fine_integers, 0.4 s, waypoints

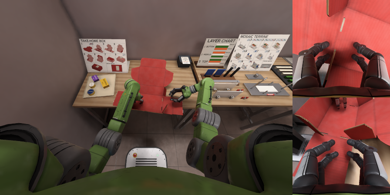R 529 -210 53, -3 79 -62, 99 9 7, 29, tips 18 -23 147, 18 22 147, -18 23 146, -18 -16 145. L 507 89 21, 17 2 -99, 13 -99 0, 60, tips 18 38 147, 18 -38 147, -18 -39 147, -18 38 146. Base. Head 0 57. Camera 101 -1 722, 54 0 -84, 0 -100 0
52912,-21018,5299,-15741,-17951,-8440,2917,1834,-2273,14650,1842,2244,14663,-1842,2290,14642,-1842,-1588,14550,50747,8934,2122,-31104,-1976,-2666,5974,1839,3759,14681,1842,-3814,14685,-1842,-3869,14657,-1842,3784,14635,0,0,0,14,10017

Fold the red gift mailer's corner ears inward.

47415,-22401,6446,-14953,-19002,-9869,2935,1838,-2216,14652,1842,2234,14649,-1842,2324,14614,-1842,-2277,14656,50583,8858,901,-31105,-1996,-2670,6016,1839,3767,14679,1842,-3848,14688,-1842,-3603,14730,-1842,4300,14753,-3,9,0,18,10017
